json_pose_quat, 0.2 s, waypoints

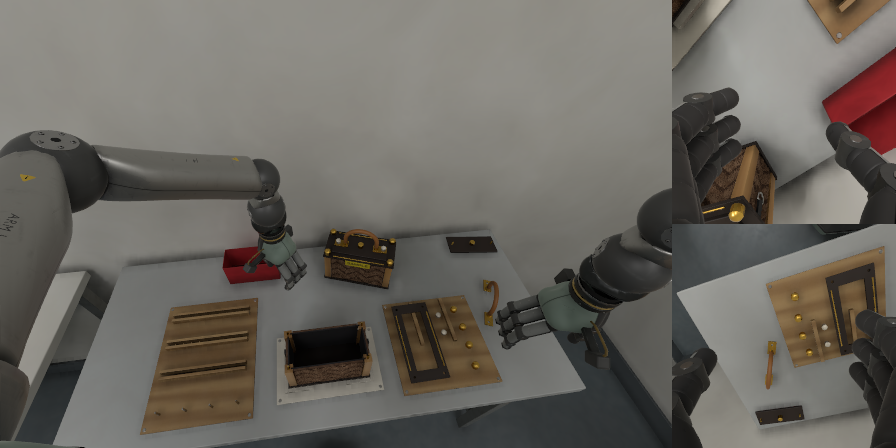R 393 -347 269, 1 1 -100, 0 100 1, 108, tips 0 -64 145, 23 62 147, 0 62 147, -23 62 147. L 564 189 144, 0 0 -100, 54 84 0, 68, tips 0 43 145, 23 -43 147, 0 -42 147, -23 -43 147. Base. Camera 134 6 829, 66 6 -75, 9 -100 0
{"right": {"position": [0.393, -0.347, 0.269], "rotation": [0.004, 0.000, 1.000, 0.003], "gripper": 0.108, "thumb": [0.000, -0.064, 0.145], "index": [0.023, 0.062, 0.147], "middle": [0.000, 0.062, 0.147], "ring": [-0.023, 0.062, 0.147]}, "left": {"position": [0.564, 0.189, 0.144], "rotation": [0.001, -0.283, -0.959, 0.000], "gripper": 0.068, "thumb": [0.000, 0.043, 0.145], "index": [0.023, -0.043, 0.147], "middle": [0.000, -0.042, 0.147], "ring": [-0.023, -0.043, 0.147]}, "base": [0.000, 0.000, 0.000]}

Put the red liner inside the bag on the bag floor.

{"right": {"rotation": [0.003, 0.000, 1.000, 0.003]}, "left": {"position": [0.597, 0.238, 0.135], "rotation": [0.001, -0.125, -0.992, 0.000], "gripper": 0.090, "thumb": [0.000, 0.055, 0.145], "index": [0.023, -0.054, 0.147], "middle": [0.000, -0.054, 0.147], "ring": [-0.023, -0.054, 0.147]}}
